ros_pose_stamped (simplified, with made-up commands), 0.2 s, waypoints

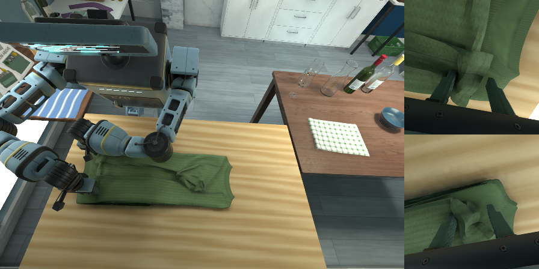R 506 -125 58, 1 1 -100, 0 -100 -1, 53. L 322 -128 57, -1 0 -100, 0 -100 0, 53. Base. Camera 692 288 890, -52 6 -85, -3 100 9
right_pose: {position: {x: 0.5059, y: -0.1246, z: 0.0581}, orientation: {x: -1.000, y: -0.001, z: -0.003, w: 0.007}}
right_gripper: {position: 0.0533}
left_pose: {position: {x: 0.3223, y: -0.1277, z: 0.0566}, orientation: {x: -1.000, y: 0.002, z: 0.005, w: 0.002}}
left_gripper: {position: 0.0534}
base: {forward: 0.0000, left: 0.0000, turn_left: 0.000}

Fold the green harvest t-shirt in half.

right_pose: {position: {x: 0.5053, y: -0.1284, z: 0.0570}, orientation: {x: -1.000, y: -0.001, z: -0.003, w: 0.005}}
right_gripper: {position: 0.0568}
left_pose: {position: {x: 0.3223, y: -0.1318, z: 0.0562}, orientation: {x: -1.000, y: 0.002, z: 0.005, w: 0.001}}
left_gripper: {position: 0.0569}
base: {forward: 0.0000, left: -0.0002, turn_left: 0.000}
